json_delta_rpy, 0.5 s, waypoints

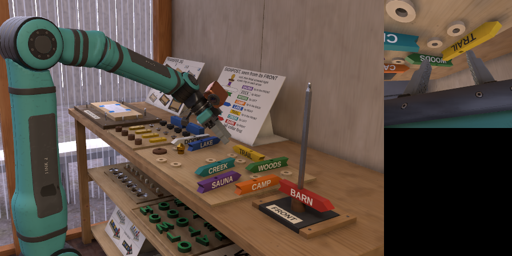R 675 -30 907, 44 -51 -74, 75 66 -1, 60. Camera -241 -982 1288, 61 75 -26, 78 -62 1

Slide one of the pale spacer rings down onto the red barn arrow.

{"arm": {"position": {"x": 14.0, "y": 20.0, "z": -24.3}, "rotation": {"roll": 0.4, "pitch": -0.3, "yaw": 1.3}}}
